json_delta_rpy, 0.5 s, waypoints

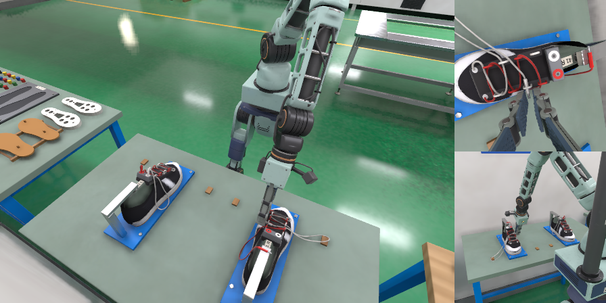R 557 165 123, 45 -1 -89, 89 -1 45, 12. Base. Camera 892 206 698, -64 -30 -71, -44 90 2

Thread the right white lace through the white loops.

{"arm": {"position": {"x": 0.4, "y": 2.1, "z": 0.2}, "rotation": {"roll": 0.0, "pitch": -0.1, "yaw": 0.0}, "grip": 0.00}}
